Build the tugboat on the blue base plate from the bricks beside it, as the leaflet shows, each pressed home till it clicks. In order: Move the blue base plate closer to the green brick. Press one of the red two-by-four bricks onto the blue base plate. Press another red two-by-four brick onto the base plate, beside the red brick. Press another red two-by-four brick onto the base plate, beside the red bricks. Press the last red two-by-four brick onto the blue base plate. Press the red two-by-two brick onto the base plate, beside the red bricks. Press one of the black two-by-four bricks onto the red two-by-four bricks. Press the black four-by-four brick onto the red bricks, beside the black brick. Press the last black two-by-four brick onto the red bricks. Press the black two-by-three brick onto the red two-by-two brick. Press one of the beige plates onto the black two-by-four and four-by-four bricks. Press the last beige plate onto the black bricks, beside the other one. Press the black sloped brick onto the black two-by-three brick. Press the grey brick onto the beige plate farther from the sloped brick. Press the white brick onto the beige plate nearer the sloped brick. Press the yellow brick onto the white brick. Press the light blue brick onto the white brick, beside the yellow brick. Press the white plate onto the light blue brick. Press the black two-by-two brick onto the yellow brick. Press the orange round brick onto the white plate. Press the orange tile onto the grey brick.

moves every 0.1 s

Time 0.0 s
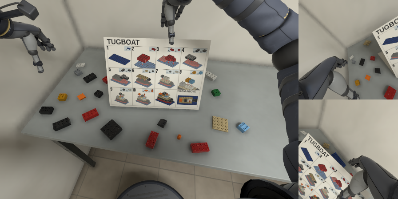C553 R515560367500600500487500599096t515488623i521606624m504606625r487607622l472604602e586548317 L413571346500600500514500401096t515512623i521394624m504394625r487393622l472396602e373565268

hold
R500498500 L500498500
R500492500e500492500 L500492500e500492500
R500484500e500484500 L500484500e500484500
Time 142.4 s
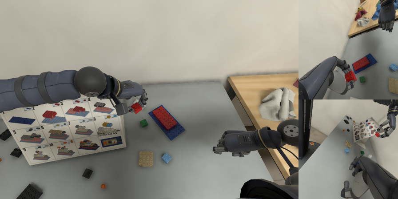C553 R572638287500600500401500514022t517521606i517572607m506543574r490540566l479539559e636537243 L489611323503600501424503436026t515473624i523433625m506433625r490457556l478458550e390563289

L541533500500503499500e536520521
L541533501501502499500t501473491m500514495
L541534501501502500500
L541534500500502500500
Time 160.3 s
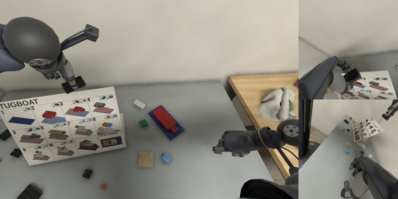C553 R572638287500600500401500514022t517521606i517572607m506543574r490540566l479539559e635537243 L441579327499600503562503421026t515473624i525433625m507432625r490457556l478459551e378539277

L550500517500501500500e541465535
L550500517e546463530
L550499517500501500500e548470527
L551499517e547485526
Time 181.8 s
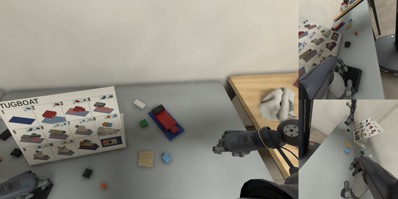C553 R572638288500600500401500514022t517521606i517572607m506543574r490540566l479539559e635537244 L392661260500600500420500441016t517475607i517433608m506455563r490457557l478459551e364550201

Li502513494
Lt501489496r500500499
Lm500500499
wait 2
L500495500
L501486500
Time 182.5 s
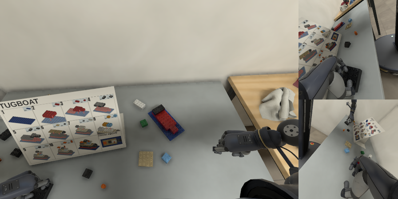C553 R572637288500600500401500514022t517521606i517572607m506543574r490540566l479539559e635537244 L392661259500600500419500441016t517475607i517433608m506455563r490457556l478459551e364550200

L504474501
L508467502
L518465507
L530466512
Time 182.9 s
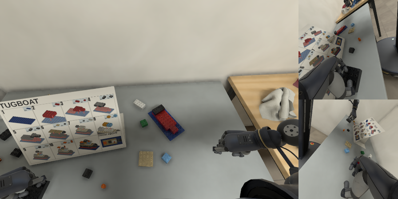C553 R572637288500600500401500514022t517521606i517572607m506543574r490540566l479539559e635537244 L397647261500600500420500441016t517475607i517434608m506455563r490457556l478459551e367544194

L538473516e498492507
L544482518e493499517
L547489519e490508526
L548493519
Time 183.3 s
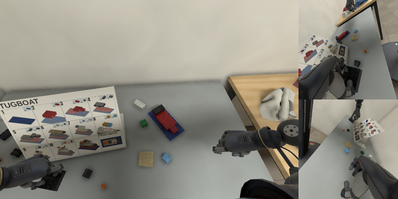C553 R572638288500600500401500514022t517521606i517572607m506543574r490540566l479539559e635537244 L416638269500600500419500441016t517475607i517434608m506455563r490457556l478459551e364544200

L549496519
L549498520
L549499520
L548500519500499500500
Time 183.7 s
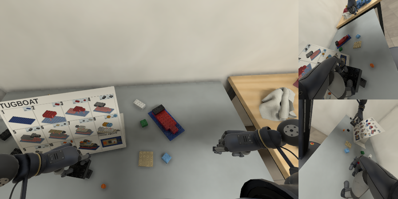C553 R572637288500600500401500514022t517521606i517572607m506543574r490540566l479539559e636537244 L437637277500600500419500441016t517475607i517434608m506455563r490457556l478459551e360555221

L548500520
L549500520500498500500
L548500520500494500500e519534562
L548499521501490499500t500489495i502513495l500500499e528535559
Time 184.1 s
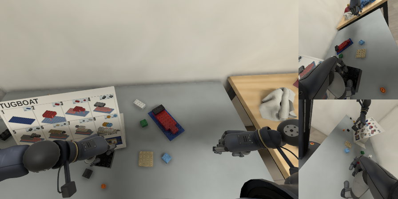C553 R572637288500600500401500514022t517521606i517572607m506543574r490540566l479539559e636537243 L459637286500600499422499438016t517475607i517434608m506455563r490457556l478459551e365569248

L548499522501489499500
L547500523500488500500
L546500525500487500500
L545499527500486500500e548528542
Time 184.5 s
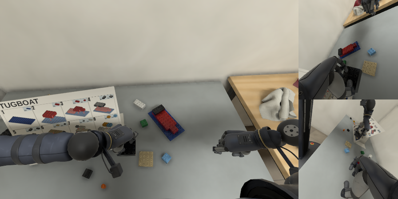C553 R572637288500600500401500514022t517521606i517572607m506543574r490540566l479539559e636537244 L480637297500600499435500424016t517475607i517434609m506455563r490457556l478459551e383585271

L543499529500486500500e549520538
L541500532501486500500e549516532
L538500535501486500500e547514526
L535500537500486499500e545509522
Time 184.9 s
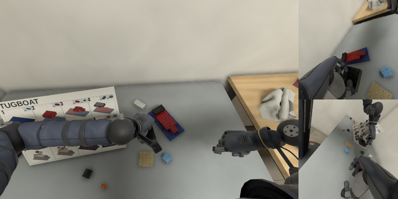C553 R572638288500600500401500514022t517521606i517572607m506543574r490540566l479539559e635537244 L498637311500600499453500412015t517475607i517434609m506455563r490457556l478459551e405593286

L532500540500487499500
L529501542501488500500
L527505541501488500500
L524510538501489500500
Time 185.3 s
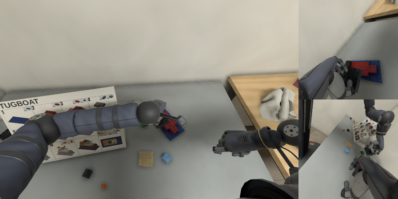C553 R572638288500600500401500514022t517521606i517572607m506543574r490540566l479539559e635537244 L512638329501600499471499404015t517475607i517434609m506455563r490457556l478459551e424595293

L519516530501491500500
L514520522501493500500e523504502
L507523513501495500500e514505499
L502522506
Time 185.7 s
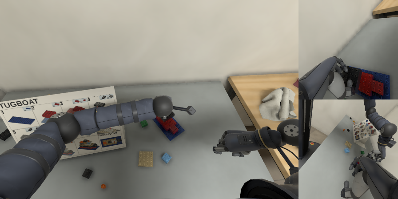C553 R572637288500600500401500514022t517521606i517572607m506543574r490540566l479539559e635537243 L518646339501600499482499402015t517475607i517434609m506455563r490457556l478459551e435596294

L500518502501499499500
L499513500t499493496i502509496r499499499
L499507499500500500500t499496497i501506497
L499502500
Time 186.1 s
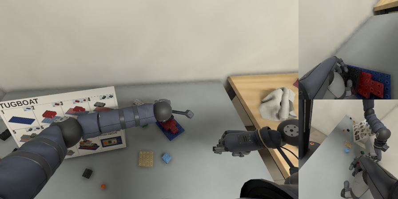C553 R572637288500600500401500514022t517521606i517572607m506543574r490540566l479539559e635537244 L519653340501600500483500401015t517475607i517433609m506455563r490457555l478459550e436599292

Li501507497
hold
hold
L499501501501500501500
L499502502502500501500t499495497
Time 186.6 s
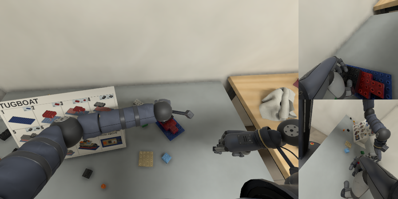C553 R572637288500600500401500514022t517521606i517572607m506543574r490540566l479539559e635537244 L518653340500600501483501401015t517475607i517433609m506455563r489457555l478458550e436599292

L499503502i502508497
L499504501
L498502501t500495497
L498501501i501509496
